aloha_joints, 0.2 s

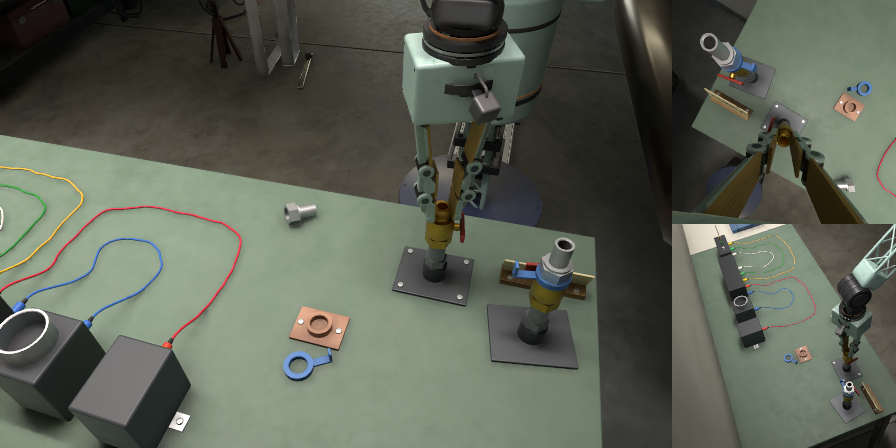R joints 0 41 96 0 44 157, 845 -3 169, 0 0 -100, 39 -92 0, 25. Torso joints 144. Base. Camera 1398 53 680, -65 -26 -71, -32 95 -6
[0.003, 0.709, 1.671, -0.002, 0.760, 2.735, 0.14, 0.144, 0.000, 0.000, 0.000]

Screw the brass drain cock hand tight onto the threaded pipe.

[0.003, 0.709, 1.671, -0.001, 0.760, 2.761, 0.00, 0.144, 0.000, 0.000, 0.000]
